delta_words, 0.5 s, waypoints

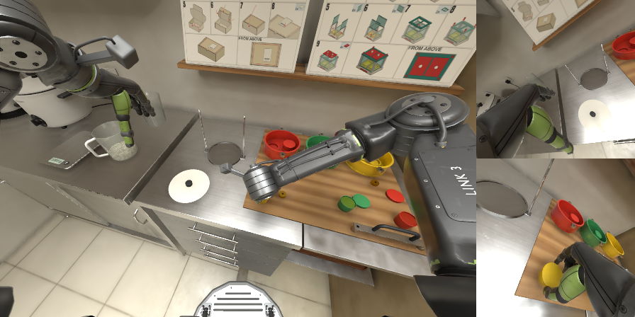R 83 491 311, -1 100 0, 47 0 88, 34, tips 15 12 124, 15 78 126, 6 44 68, -10 41 61, -21 40 55. L -230 225 325, 0 100 0, 0 0 -100, 96, tips 15 12 123, 21 -106 124, 4 -106 125, -13 -107 122, -28 -104 102. Base. Head 0 46. Camera 542, 0 72 69, 100 0 0

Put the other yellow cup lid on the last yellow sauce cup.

R right 0 tipaway 0 open 4t500497500i501503499m500500501r500500502l500500501 L away 1 tipaway 0 B500500500
